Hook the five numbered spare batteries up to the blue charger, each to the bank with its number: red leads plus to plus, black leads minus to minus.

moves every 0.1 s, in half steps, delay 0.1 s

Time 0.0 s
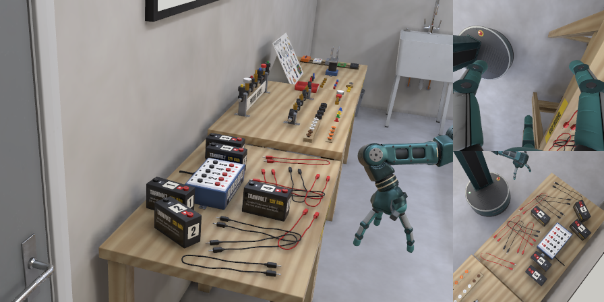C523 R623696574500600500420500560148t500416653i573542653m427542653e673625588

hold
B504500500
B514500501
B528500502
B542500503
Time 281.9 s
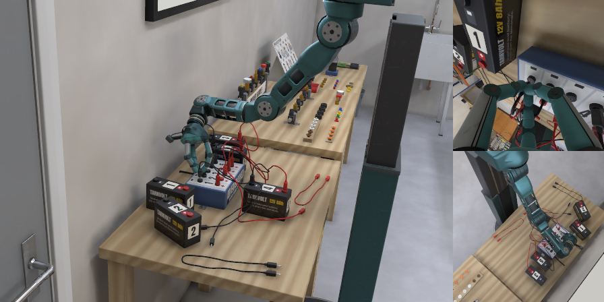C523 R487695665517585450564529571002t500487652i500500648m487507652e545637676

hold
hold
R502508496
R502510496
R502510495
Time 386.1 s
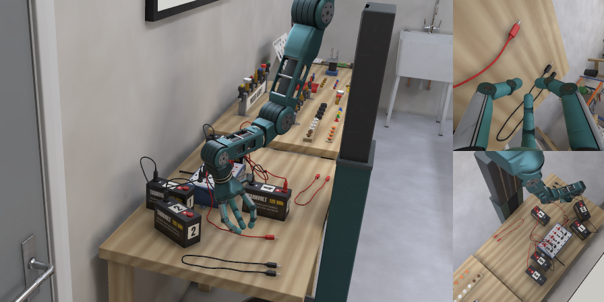C523 R527704590548583471512460409026t500479652i519511652m482511653e546634636

R552524556516458479500
R534514541511472485500
R516506522506486492500
hold
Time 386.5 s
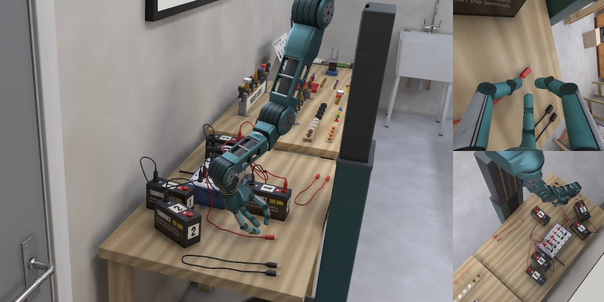C523 R538709602566575497535466413026t500479652i519511652m482511653e546633634

hold
hold
R495488498495490502500
R490476498486480503500
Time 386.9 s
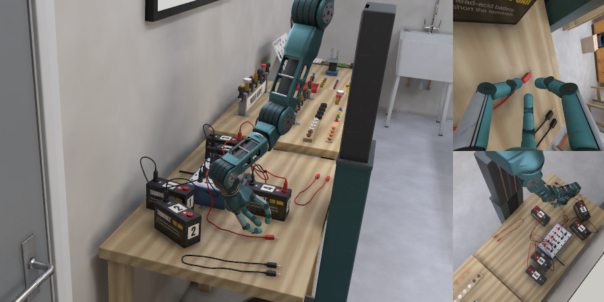C523 R539709603567574499536466413026t500479652i519511652m482511653e546633633

R487466499476472505500
R489466506469468506500
R501486518462470503500
R515510531459478495500
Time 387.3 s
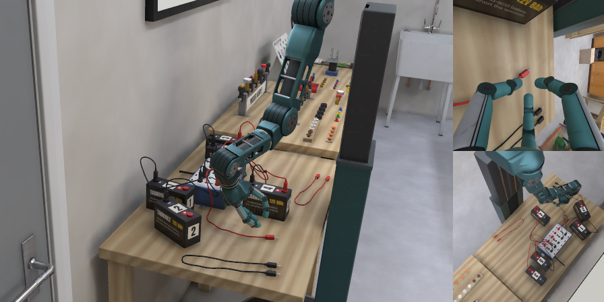C523 R536703603564576500552456427026t500479652i519511652m482511653e550635639

R521520531466488494500
R518518523475494498500
R510512511487498501500
hold
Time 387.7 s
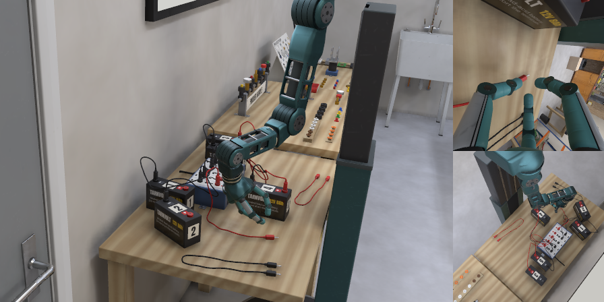C523 R540706609567574488558438447026t500479652i519511652m482511653e559639650

hold
R500500500
hold
hold
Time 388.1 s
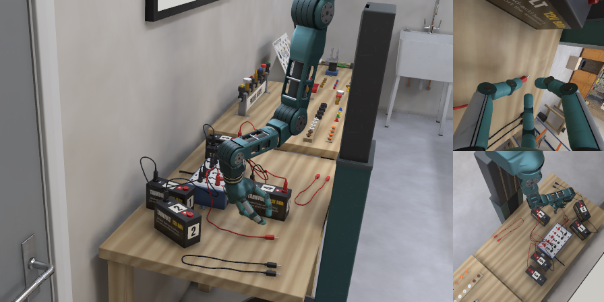C523 R540707608566574487559438448026t500479652i519511652m482511653e559639651

hold
R516514498491502496500
R531530498485504494500
R534540497489502495500
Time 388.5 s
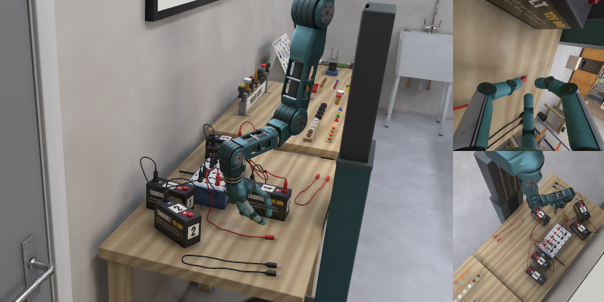C523 R542708608568572484557435450026t500479652i519511652m482511653e561639652

R524538495
R512528497
R503514499
R498504499
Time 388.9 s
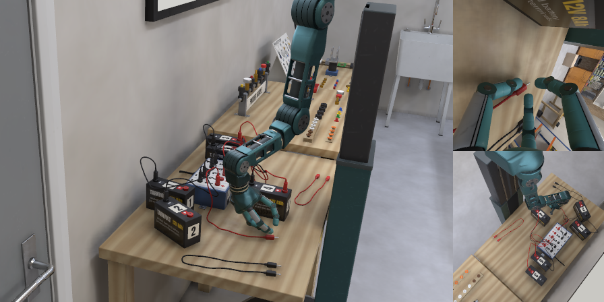C523 R547715608569570482556433451026t500479652i519511652m482511653e561639652

R500502500
hold
hold
Rt500503500i498499500m503498500
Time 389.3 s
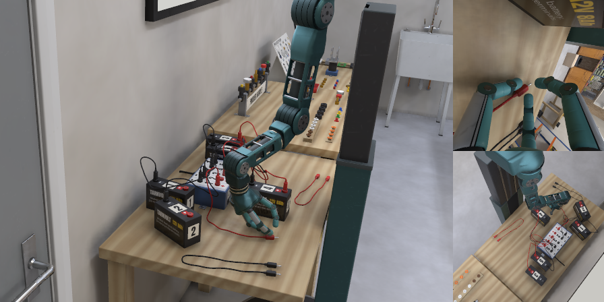C523 R547715607568571481556433451026t500479652i519511652m482511653e561639652

Rt500505500i496498500m505497500
hold
Rt500505500i496498500m505497499
Rt500505500i496498500m505497499
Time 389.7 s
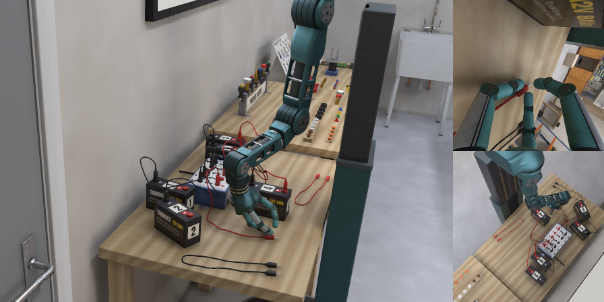C523 R547715607568571481556433451019t500483652i516509652m485509653e561639652

Rt500505500i496498500m505497500
Rt500505500i496498500m504498500
Rt500505500i496497500m504498500
Rt500505500i496497500m505497500
